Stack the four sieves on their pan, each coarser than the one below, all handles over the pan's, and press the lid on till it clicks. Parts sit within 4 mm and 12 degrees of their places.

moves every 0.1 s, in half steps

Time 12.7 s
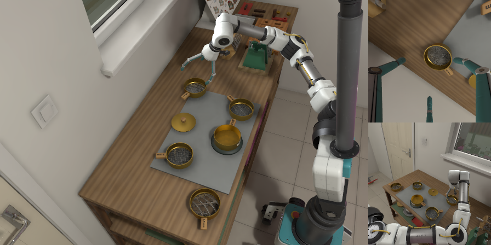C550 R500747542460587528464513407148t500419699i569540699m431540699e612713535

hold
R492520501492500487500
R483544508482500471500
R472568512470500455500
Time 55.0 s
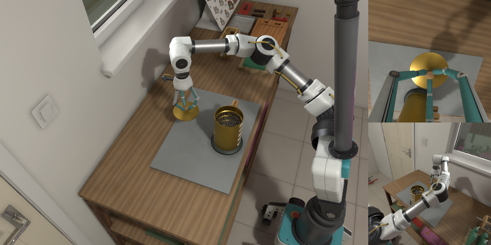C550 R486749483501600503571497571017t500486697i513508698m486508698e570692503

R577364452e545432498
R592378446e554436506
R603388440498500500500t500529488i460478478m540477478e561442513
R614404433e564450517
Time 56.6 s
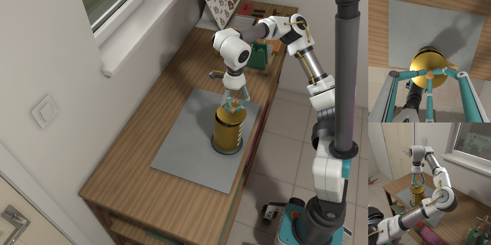C550 R533726456501600502571498571017t500486697i513508698m486508698e597674512

hold
Rt500528489i459479478
hold
R500498498
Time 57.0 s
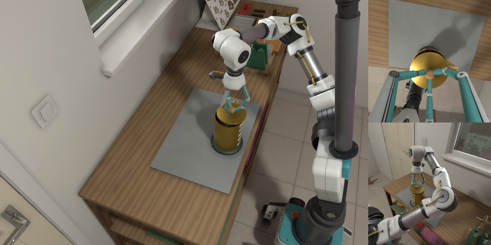C550 R533727456501600502571498571017t500486697i512508698m486508698e597674512

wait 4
R501498496m541477478
hold
hold
R498498498
R494500497502500500500
R490502497504500501500
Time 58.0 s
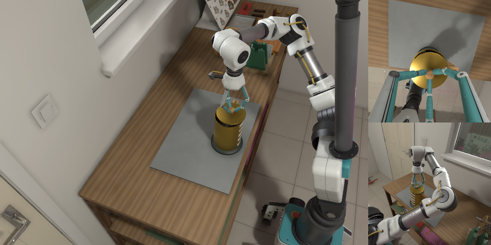C550 R532727456501600502571498571017t500486697i512508698m486508698e596674512

R488504496504500499500
R490504497504500499500
R494508497m542478477
R498510498
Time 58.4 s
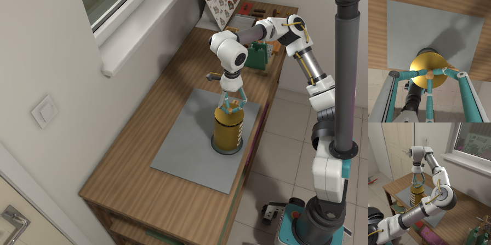C550 R531728456502600504571496571017t500486697i512508698m486508698e594674511

R501512496
R501512496
R501514496
R500514498
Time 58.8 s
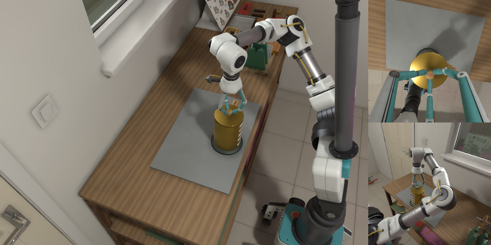C550 R531730456502600504571495571017t500486697i513508698m486509698e594675511

R500512498
R500510498
R500498498
R500496498
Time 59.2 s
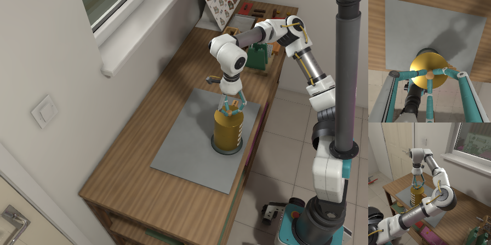C550 R531731456502600504571496571017t500486697i513508698m486509698e594676511

hold
hold
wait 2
R501506496
R501514496
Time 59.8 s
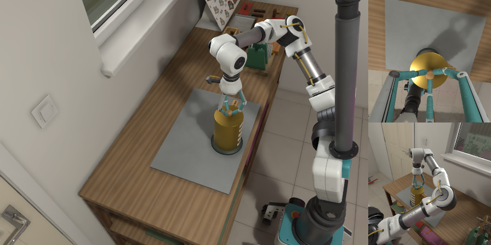C550 R530731456502600504571496571017t500486697i513508698m486509698e594676511

R501520496
R500528498
R500532498
R500536498t500530488i461477479m539476480
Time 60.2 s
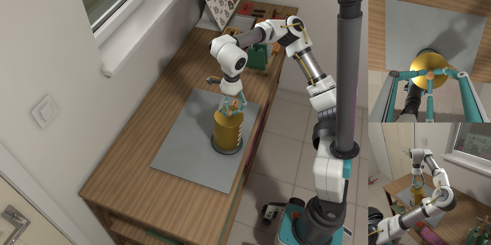C550 R530732456501600504571496571017t500487697i513508698m487509697e594676512

R500536500
R500536500
R500536500
hold
hold
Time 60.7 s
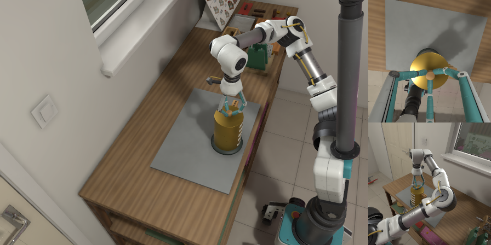C550 R530732456501600504571497570018t500487697i514508698m487510697e593677512

R500516498
R500500498t500522492i469482486m530481487
R500498498t500508498i489494497m511493497
Rt500499500i501500500m501500500
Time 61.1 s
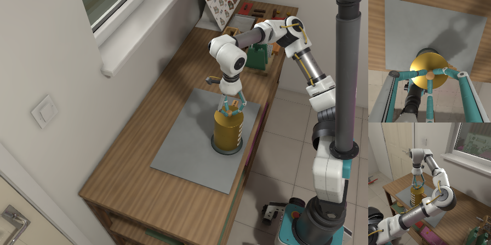C550 R530732456502600504571496571019t500486697i514509699m485510698e593677512

R503500496t500499500i501501500m500501500
R503498496t500498500i502501500m499501500
Rt500498500
R503494496t500494500i506503500m496502499
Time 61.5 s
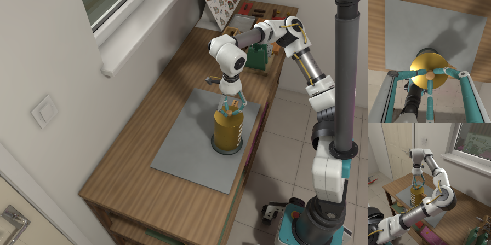C550 R530732456502600504571496571024t500483697i516510699m484511699e593676512

R503484496t500486501i511506500m488506500
R503468496500500502500t500483502i514508501m486507501
R503448496501500508500t500487502e517480494
R505428497500500514500m495502501e531474496
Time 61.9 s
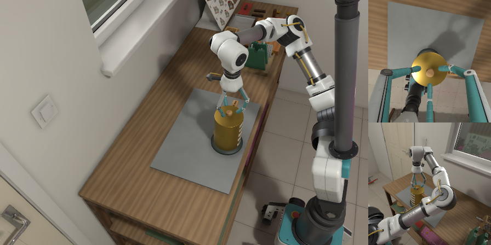C550 R530726456500600504571497571057t500465699i530518700m470518699e594675511

R508416497500500526500t500498500i502501500
R510410497501498535500t500499500
R510410497502498543500t500499500
R510414497502498543500
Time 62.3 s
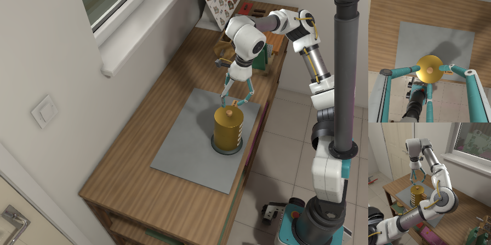C550 R530712456481598505569510571059t500464699i531518700m469518700e603670511

R508432497501500538500
R507452497500500530500
R503472496
hold
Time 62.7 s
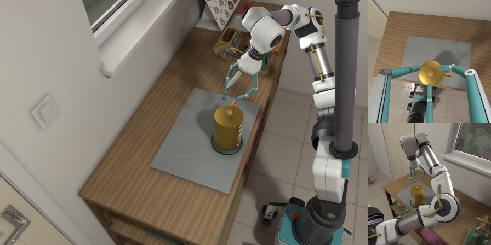C550 R530704456465594505567521571059t500464699i531518700m469518700e610669513

R501494496499500504500
hold
hold
hold
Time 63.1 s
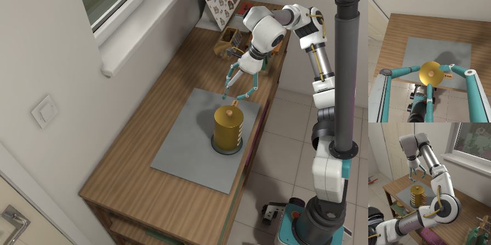C550 R530704456464593505567522571059t500464699i531518700m469518700e611669514

hold
hold
hold
hold
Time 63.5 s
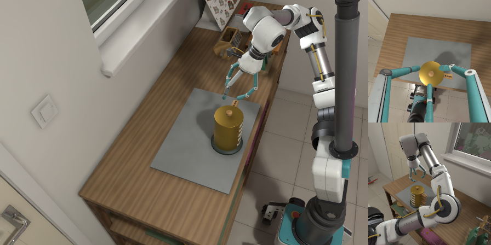C550 R530704456464593505567522571059t500464699i531518700m469518700e611669514

hold
hold
hold
hold
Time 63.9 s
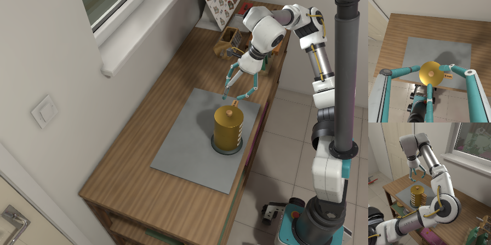C550 R530704456464593505567522571059t500464699i531518700m469518700e611669514

done
